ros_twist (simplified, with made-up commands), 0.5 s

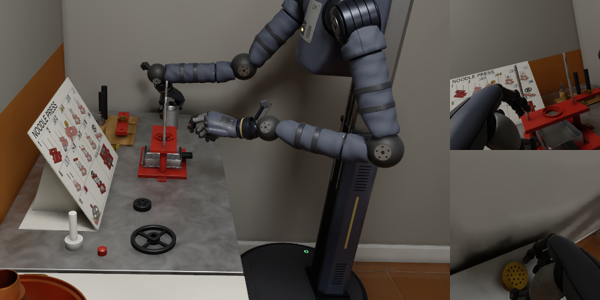R 519 -406 32, 15 -19 -97, -78 -62 0, 29, tips 15 16 124, 16 76 125, 6 44 73, -10 40 65, -22 39 58. L 418 81 156, 49 -51 -71, -83 0 -56, 42, tips 15 -19 125, 23 -75 126, 6 -76 125, -10 -41 66, -21 -39 60. Base. Camera 525 1421 738, -12 -90 -42, -99 9 9

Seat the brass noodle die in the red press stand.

right_twist: {linear: {x: 0.006, y: -0.007, z: -0.025}, angular: {x: 0.00, y: 0.00, z: 0.00}}
right_gripper: {position: 0.041}
right_thumb: {thumb_x: 0.000, thumb_y: -0.002, thumb_z: 0.000}
right_index: {index_x: 0.000, index_y: 0.008, index_z: 0.000}
right_middle: {middle_x: 0.000, middle_y: 0.000, middle_z: 0.002}
right_ring: {ring_x: 0.000, ring_y: 0.000, ring_z: 0.000}
right_little: {little_x: 0.000, little_y: 0.000, little_z: 0.000}
left_twist: {linear: {x: 0.000, y: 0.000, z: 0.000}, angular: {x: 0.00, y: 0.00, z: 0.00}}
left_gripper: {position: 0.042}
left_thumb: {thumb_x: 0.000, thumb_y: 0.000, thumb_z: 0.000}
left_index: {index_x: 0.000, index_y: 0.000, index_z: 0.000}
left_middle: {middle_x: 0.000, middle_y: 0.000, middle_z: 0.000}
left_ring: {ring_x: 0.000, ring_y: 0.000, ring_z: 0.000}
left_little: {little_x: 0.000, little_y: 0.000, little_z: 0.000}
cmd_vel: {linear: {x: 0.000, y: 0.000}, angular: {z: 0.000}}
